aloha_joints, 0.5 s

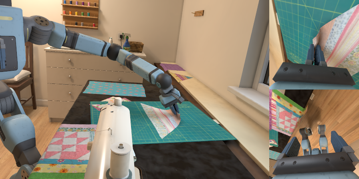R joints 99 29 -84 106 -79 97 -102, 522 -90 328, 0 0 -100, 0 -100 0, 94. L joints 52 68 -63 78 52 -67 -19, 631 697 44, 27 38 -88, -51 -72 -47, 6. Torso joints 217. Camera 1122 -212 447, -62 73 -29, 74 66 8
[0.903, 1.183, -1.100, 1.361, 0.905, -1.168, -0.336, 0.07, 1.733, 0.511, -1.473, 1.854, -1.385, 1.700, -1.779, 1.00, 0.217]

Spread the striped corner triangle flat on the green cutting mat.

[0.923, 1.115, -1.091, 1.178, 0.886, -1.084, -0.443, 0.04, 1.733, 0.512, -1.473, 1.855, -1.385, 1.700, -1.779, 1.00, 0.217]
